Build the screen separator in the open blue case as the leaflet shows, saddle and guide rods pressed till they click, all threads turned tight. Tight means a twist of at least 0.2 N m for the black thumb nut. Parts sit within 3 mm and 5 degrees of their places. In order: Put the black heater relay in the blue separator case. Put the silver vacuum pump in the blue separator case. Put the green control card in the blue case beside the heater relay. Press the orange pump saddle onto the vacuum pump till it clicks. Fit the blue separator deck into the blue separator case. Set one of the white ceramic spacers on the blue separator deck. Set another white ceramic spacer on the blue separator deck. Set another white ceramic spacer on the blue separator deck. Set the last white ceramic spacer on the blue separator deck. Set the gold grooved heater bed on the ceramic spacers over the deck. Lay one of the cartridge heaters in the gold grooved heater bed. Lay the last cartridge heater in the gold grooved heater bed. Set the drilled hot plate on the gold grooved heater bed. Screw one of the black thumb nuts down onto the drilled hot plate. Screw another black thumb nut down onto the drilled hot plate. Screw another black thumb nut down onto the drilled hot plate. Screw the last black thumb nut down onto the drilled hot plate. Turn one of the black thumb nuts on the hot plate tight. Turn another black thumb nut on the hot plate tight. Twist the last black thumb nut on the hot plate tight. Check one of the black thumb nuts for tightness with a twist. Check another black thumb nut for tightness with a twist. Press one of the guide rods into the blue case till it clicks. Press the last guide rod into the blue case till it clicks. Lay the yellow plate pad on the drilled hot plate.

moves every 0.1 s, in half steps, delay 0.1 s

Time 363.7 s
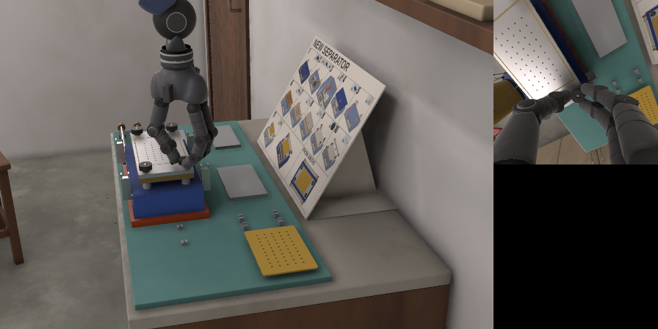C524 R470627552500600500589499454013t500482676i515518678m485517678e428489462

R499498502499602502500e524528487
R499498502498600499500
R499498502498600499500
R499498502498602499500e522528486
R500498500500602500500
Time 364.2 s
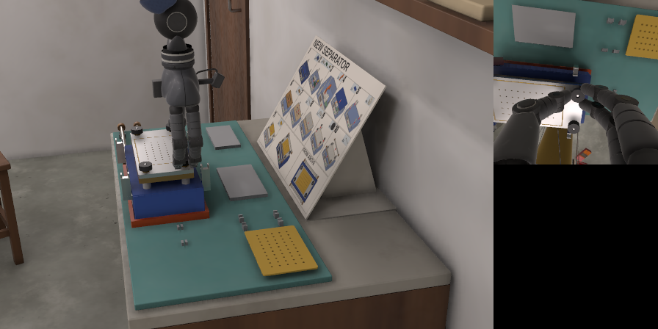C524 R471627553500600499517499402013t500482676i515518678m485517678e433496458

R500498500500602500500e517524487
R500498500498602499500
R500498500498600499500
R499498497498600499500e517526487
R499498497500602500500
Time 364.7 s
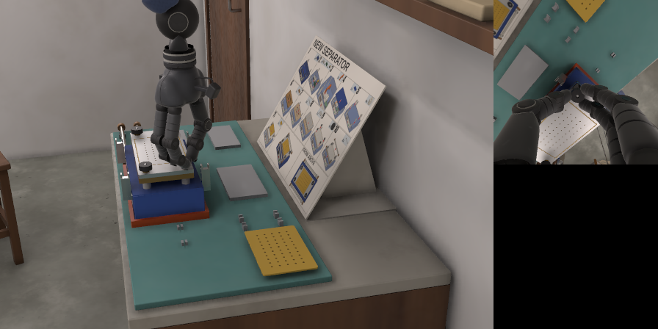C524 R472627553500600500432500426013t500482677i515517678m485516678e438502455

R499498497498602499500i500495498m500495498e517524489
R499498497498602499500
R496498499498602499500e514522490
R497498497500600500500
R495498496499600502500e512522489
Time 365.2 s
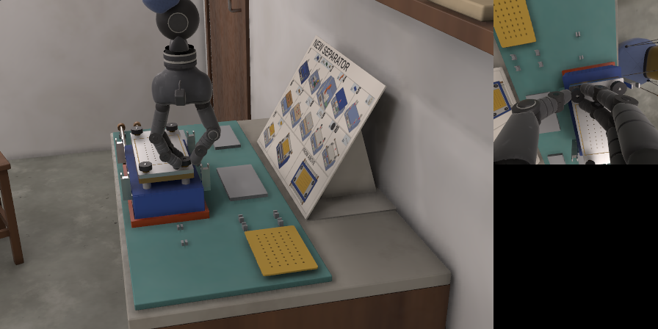C524 R472627552500600500401501510013t500481677i515517678m485516678e441508452

R494498498499602502500
R494498498498602499500
R494498498498600499500e511522491
R492498497498600499500
R492498499500600500500e511520491
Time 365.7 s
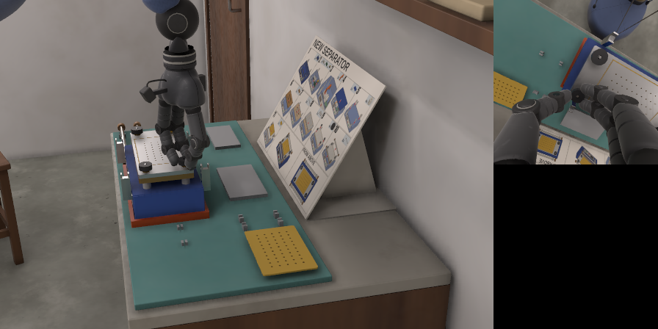C524 R472627551500600500448501585013t500482676i515518678m485517678e444513449

R492498499500600500500e511520491
R491498501499598502500e511520493
R493498502499596502500e512522496
R493498502500596500500
R492498504498598499500t500505498i500496499m500495499e512520496
